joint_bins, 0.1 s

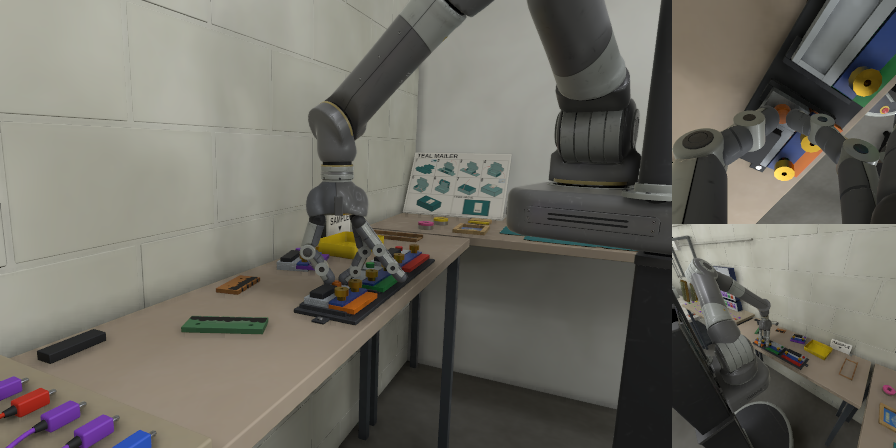R joints -91 49 -58 116 40 59 122, 398 334 851, -1 -1 -100, -74 -67 1, 6, tips 0 -17 175, 30 114 166, 0 12 176, -30 115 165. Torso joints 738. Base. Camera -129 963 1085, 64 -75 -17, -76 -65 1

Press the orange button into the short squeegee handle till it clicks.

128 128 128 128 128 128 128 0 128 128 128 128 128 128 128 128 128 128 128 128 128 128 128 128
